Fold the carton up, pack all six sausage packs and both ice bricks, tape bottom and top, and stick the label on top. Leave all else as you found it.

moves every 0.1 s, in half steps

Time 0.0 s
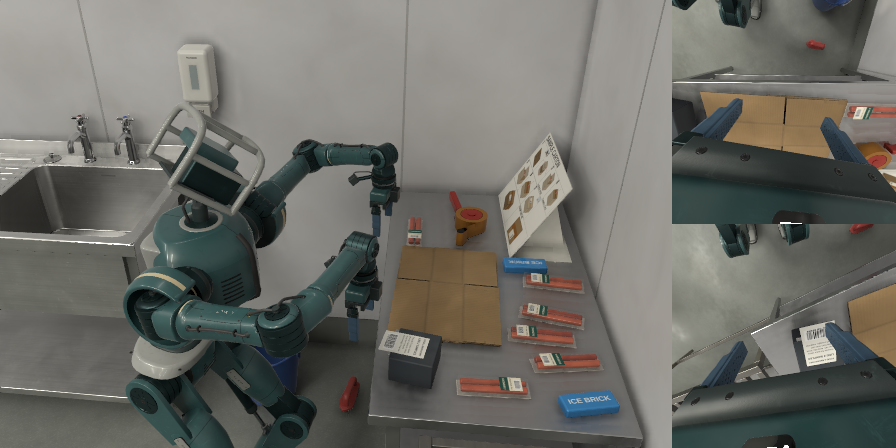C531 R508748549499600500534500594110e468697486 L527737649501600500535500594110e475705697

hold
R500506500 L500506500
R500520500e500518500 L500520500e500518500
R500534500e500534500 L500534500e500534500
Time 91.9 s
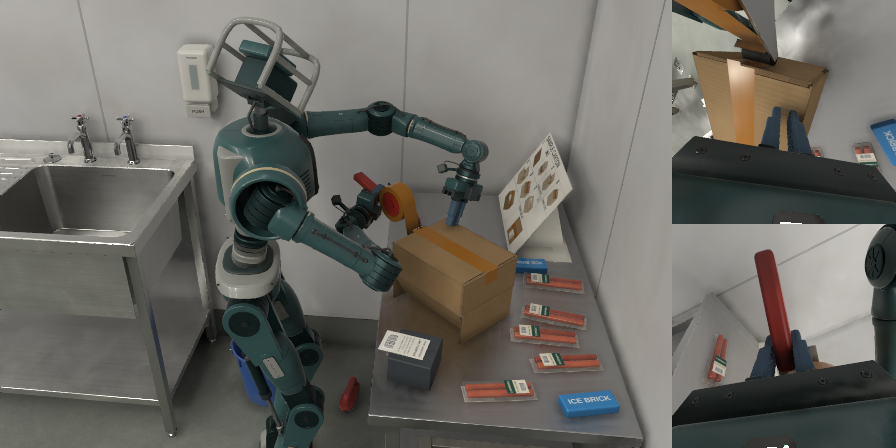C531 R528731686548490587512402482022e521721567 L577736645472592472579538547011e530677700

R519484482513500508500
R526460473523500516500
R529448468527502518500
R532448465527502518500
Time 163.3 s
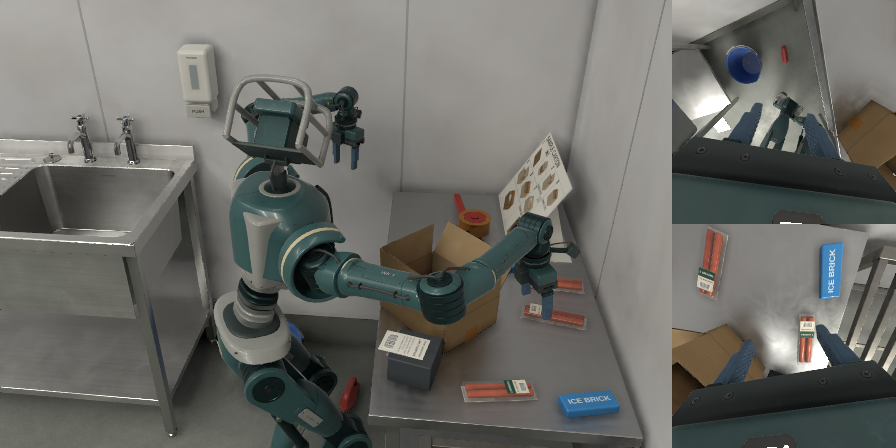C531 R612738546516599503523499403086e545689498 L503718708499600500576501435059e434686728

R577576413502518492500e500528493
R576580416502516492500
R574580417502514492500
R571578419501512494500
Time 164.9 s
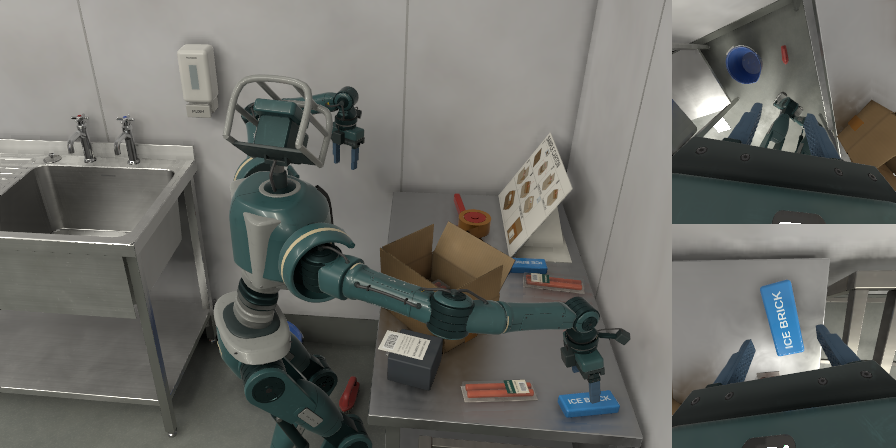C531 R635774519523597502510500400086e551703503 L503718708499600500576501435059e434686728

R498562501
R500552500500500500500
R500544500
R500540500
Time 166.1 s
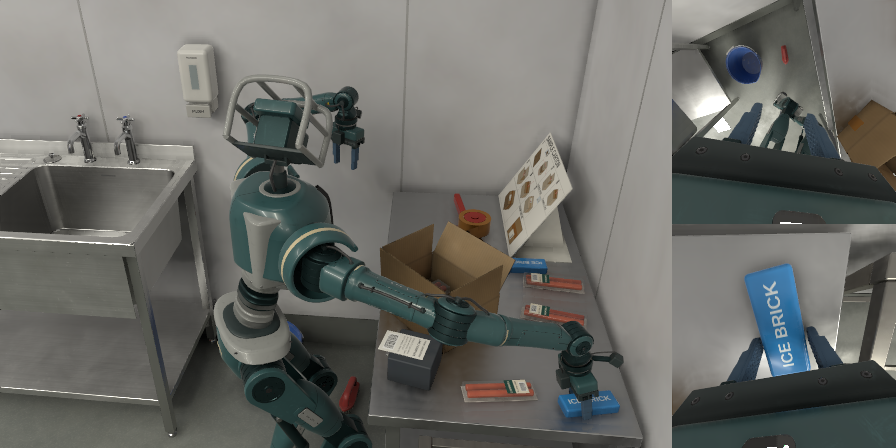C531 R635789519522597502510500401058e553710506 L503718708499600500576501435059e434686728

hold
hold
hold
hold
R500470500
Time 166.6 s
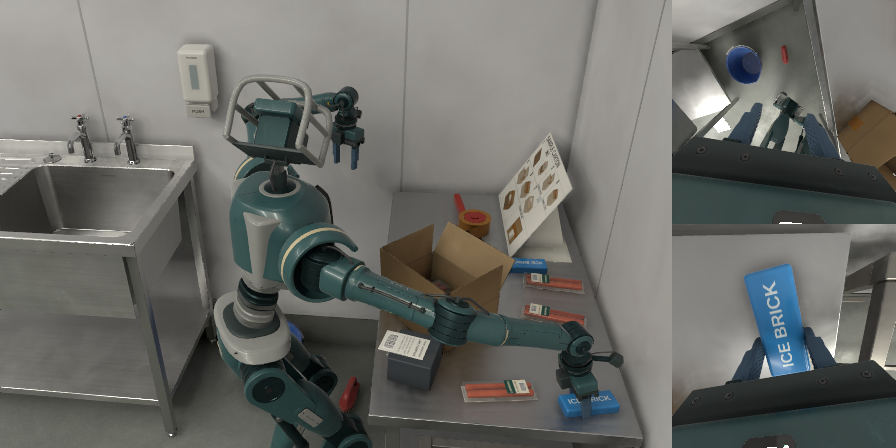C531 R635788519522597502510499401054e553710506 L503718708499600500576501435059e434686728

R498438501
R492400510e487448473
R479378523
R462374544502494503500
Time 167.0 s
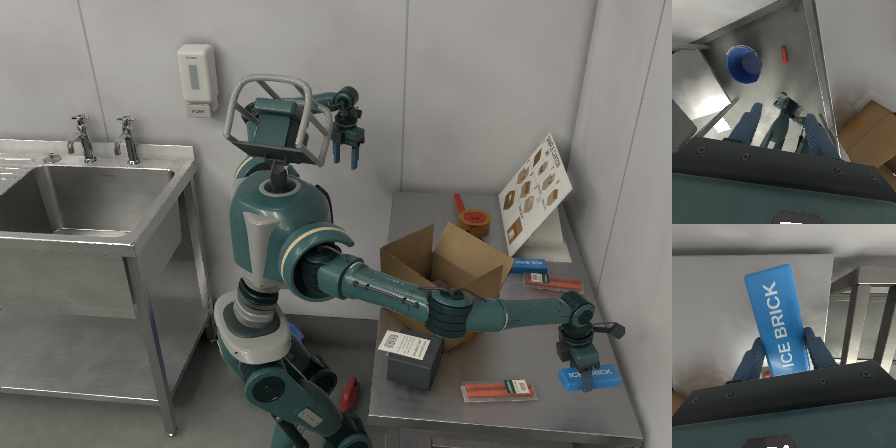C531 R633770521523597502510500401054e550701501 L503718708499600500576501435059e434685728

R447386562503488508500
R439398574504484509500
R433404580504484509500
R430406583504484509500
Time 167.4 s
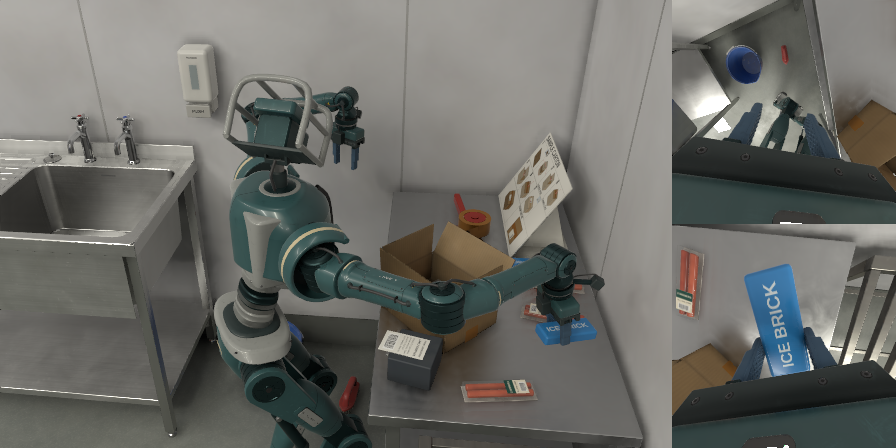C531 R619745538516598507521503402054e546694497 L503718708499600500576501435059e434685728

R430406583504482509500e496462505
R428410586505482511500
R424418591503482512500
R417440599502482511500
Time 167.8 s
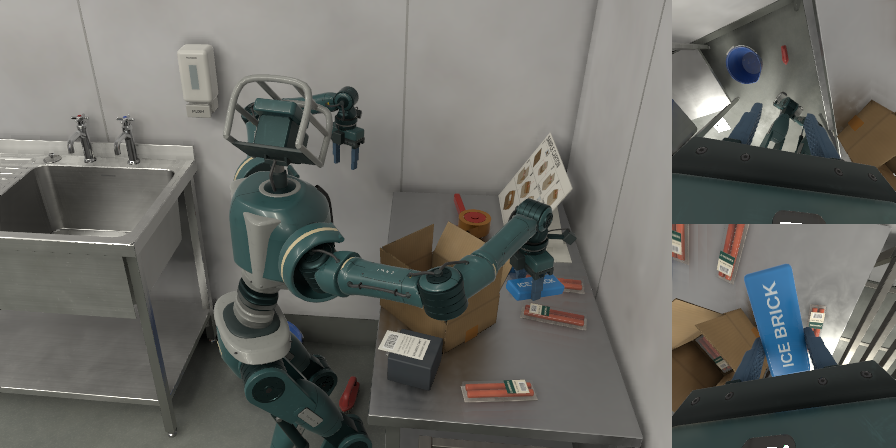C531 R604727556508599510533507406054e546686499 L503718708499600500576501435059e434686728

R411464605504482509500
R409486609504482509500
R408500611505482511500e520482537
R407506612505484511500e523480545
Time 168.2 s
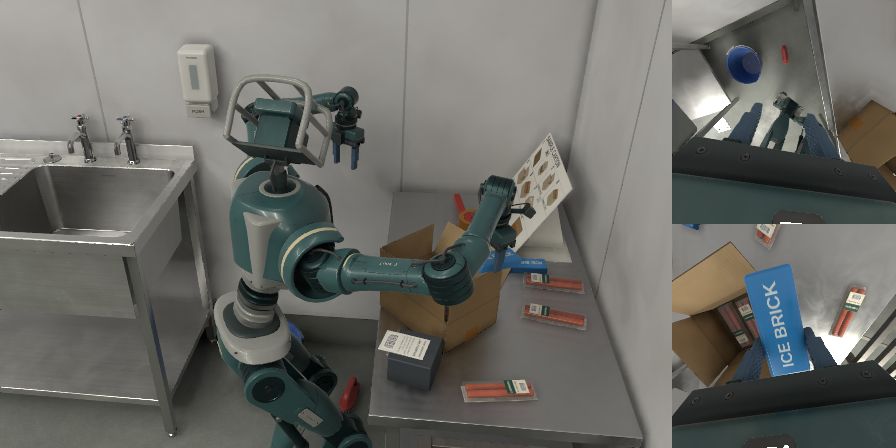C531 R585725579500599513544512411054e549683505 L503718708499600500576501435059e434686728

R406506611505484511500e525484553
R406506611505482511500e528484563
R407508612504482509500e527482573
R407508612504486507500
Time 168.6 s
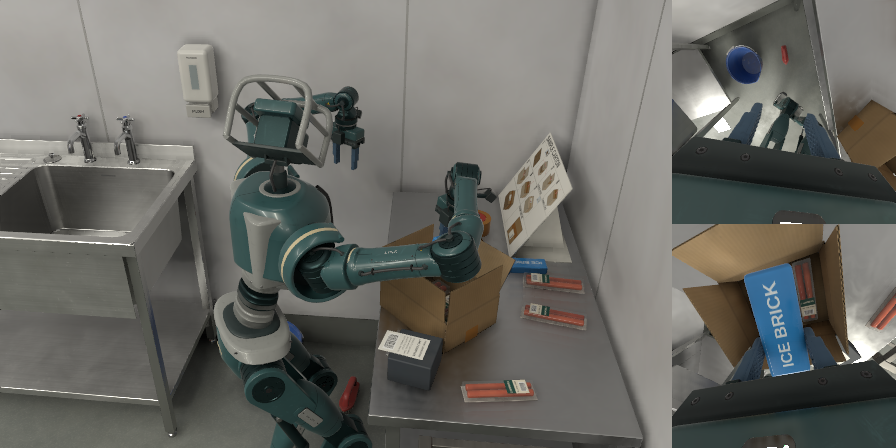C531 R565726602492599515554517417054e555679518 L503718708499600500576501435059e434686728

R413512604504490507500
R441542570
R474576534
R493592514
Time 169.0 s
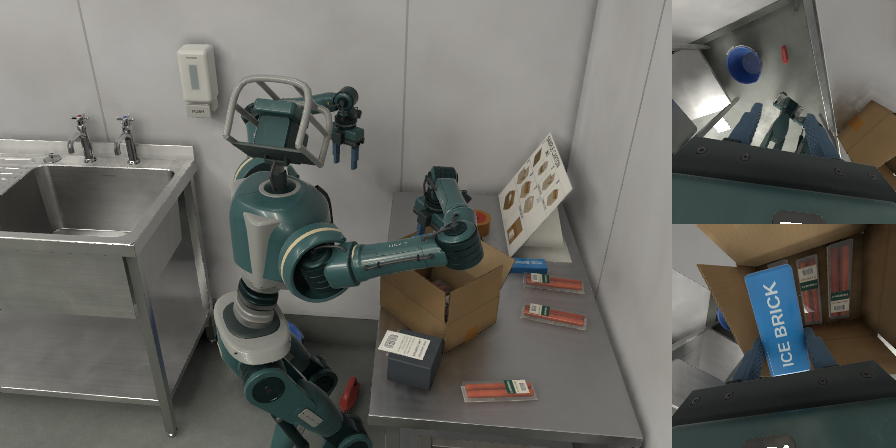C531 R555737614489598515556519419054e559680530 L503718708499600500576501435059e434686728

R495594511
R493592512e512534514
R493592512e511532519
R493592512
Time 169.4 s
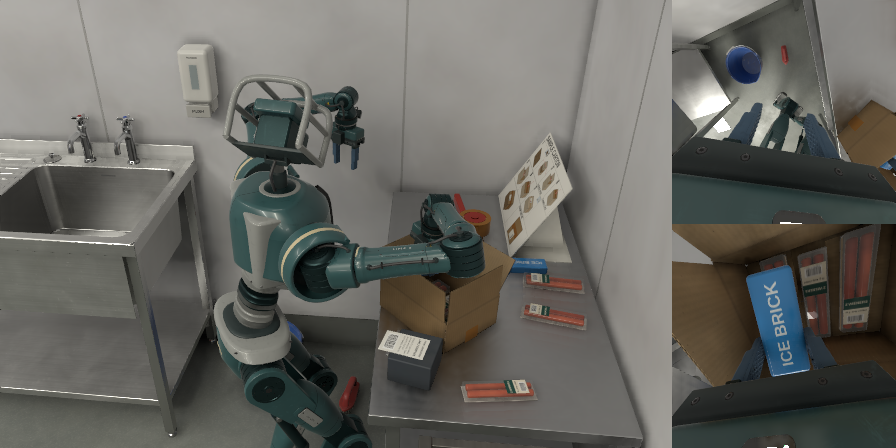C531 R553758616489598516556519419054e562688534 L503718708499600500576501435059e434686728

R492592513
R489590517
R488584518
R492562513
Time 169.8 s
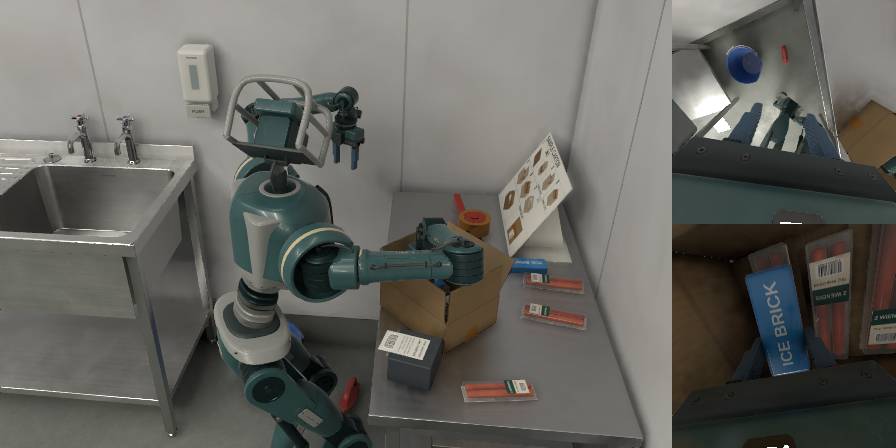C531 R551776620490598516556519419054e564697539 L503718708499600500576501435059e434686728

R494538506500500500510
R497522502499500503509
hold
hold
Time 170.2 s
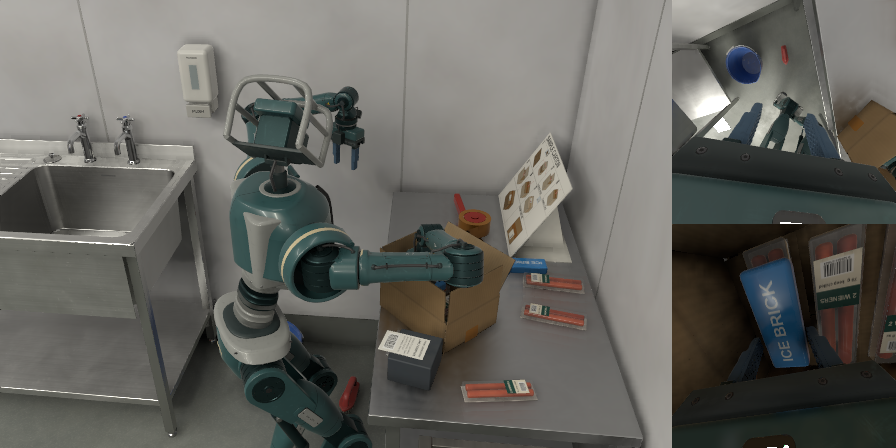C531 R550780620489598516556519419062e564700541 L503718708499600500576501435059e434686728

hold
R500500500
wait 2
R502474496
R506442491
